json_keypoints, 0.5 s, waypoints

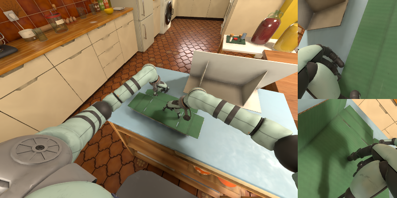R 494 106 10, -1 0 -100, 20 98 -1, 58, tips 13 -8 103, 17 88 104, 5 37 62. L 592 210 21, -14 10 -99, -80 57 17, 31, tips 12 -10 91, 12 -72 92, 5 -37 62. Base. Camera 144 37 544, 56 33 -76, 44 -90 -7
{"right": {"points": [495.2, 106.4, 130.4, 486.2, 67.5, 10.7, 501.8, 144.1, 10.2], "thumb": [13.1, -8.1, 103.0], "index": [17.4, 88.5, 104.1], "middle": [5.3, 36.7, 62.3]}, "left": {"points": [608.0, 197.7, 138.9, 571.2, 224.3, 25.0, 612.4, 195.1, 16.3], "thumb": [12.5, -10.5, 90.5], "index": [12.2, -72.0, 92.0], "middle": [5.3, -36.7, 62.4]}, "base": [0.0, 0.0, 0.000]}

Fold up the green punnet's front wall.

{"right": {"points": [495.5, 108.7, 117.0, 487.6, 71.5, -1.1, 500.3, 133.2, -4.6], "thumb": [11.4, -5.5, 103.5], "index": [12.9, 73.5, 107.0], "middle": [5.2, 36.6, 62.6]}, "left": {"points": [600.3, 196.9, 151.4, 566.2, 221.5, 36.9, 600.7, 196.4, 29.4], "thumb": [12.6, -10.2, 90.3], "index": [15.2, -56.0, 87.9], "middle": [5.3, -36.6, 62.4]}, "base": [0.1, 0.0, 0.000]}
